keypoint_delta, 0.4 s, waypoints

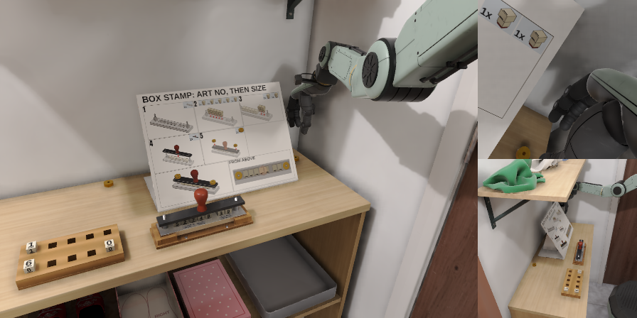R 204 380 1007, 0 100 -2, -28 2 96, 44, tips 19 25 149, 31 88 150, 8 88 150, -14 48 79. Camera 508, 1 45 89, 100 -3 0

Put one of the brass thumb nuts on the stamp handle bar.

R500588500499501504501501495t500500500r500501499
